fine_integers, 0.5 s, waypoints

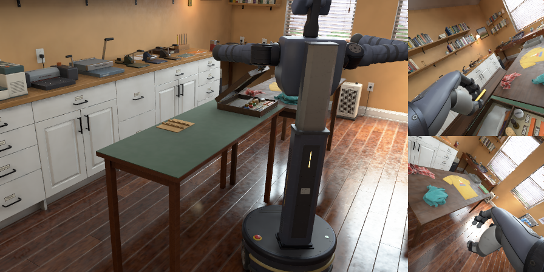R 520 -398 1103, 17 -3 -98, 97 -16 18, 39, tips 15 20 124, 24 74 126, 7 74 125, -10 40 66, -21 39 59. L 603 107 1065, 55 1 -84, -81 -24 -53, 8, tips 16 -32 124, 23 -58 126, 6 -53 125, -10 -43 56, -22 -41 51. Base. Camera -1725 606 1510, 93 -6 -37, -5 -100 3
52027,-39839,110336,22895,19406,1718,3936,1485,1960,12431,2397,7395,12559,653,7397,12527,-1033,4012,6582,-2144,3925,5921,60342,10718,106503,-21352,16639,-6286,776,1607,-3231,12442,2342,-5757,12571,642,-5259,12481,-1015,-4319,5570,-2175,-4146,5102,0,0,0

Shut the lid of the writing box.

52023,-39829,110302,22896,19408,1715,3920,1497,1954,12432,2393,7358,12556,649,7356,12522,-1041,4013,6574,-2158,3947,5859,58545,8197,103115,-20096,16431,-5830,0,1393,-4880,11937,2258,-4970,12280,621,-5010,12415,-1047,-4267,5577,-2136,-4142,5107,-2,0,-2
